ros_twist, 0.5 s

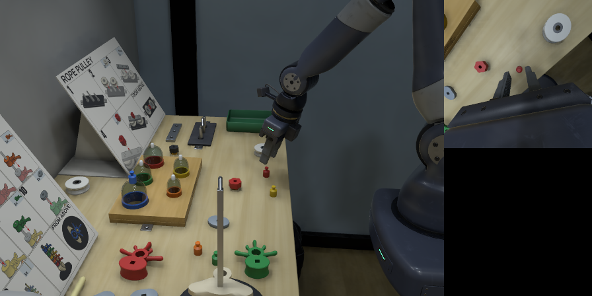R 399 -191 62, 25 -15 -96, -48 -88 1, 33. Base. Camera 424 756 558, 9 -89 -45, -100 -10 0

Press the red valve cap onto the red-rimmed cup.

twist: {linear: {x: 0.004, y: -0.004, z: -0.066}, angular: {x: 0.00, y: 0.00, z: 0.00}}
gripper: {position: 0.033}
cmd_vel: {linear: {x: 0.000, y: 0.000}, angular: {z: 0.000}}
